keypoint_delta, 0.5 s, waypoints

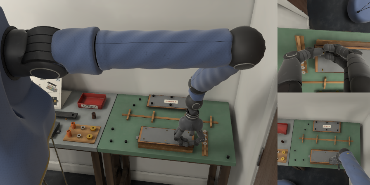R 212 1051 1050, -3 100 2, -99 -3 17, 2, tips 0 -14 158, 15 8 158, -15 12 160. Base. Camera 1909, -2 57 82, 100 3 0

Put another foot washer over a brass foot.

R500500500511500498489499502t500495500i500508501m500504500 B500500500
